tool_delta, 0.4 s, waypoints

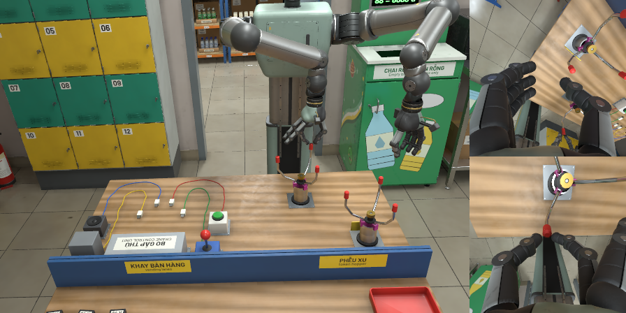R 253 773 1401, -5 100 -5, -100 -5 -7, 13, tips 0 -18 145, 23 99 132, 0 13 147, -23 98 133. L 513 697 1167, -1 100 1, -85 0 -53, 37, tips 0 28 145, 23 -26 147, 0 -26 146, -23 -26 146. Base. Camera 996, -3 51 86, 100 5 0

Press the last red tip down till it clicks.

R500502494504500500487t500507500i500504497m500492500r500504496 L499501500500500500501t500501500i500500500m500500500r500500500 B500499500
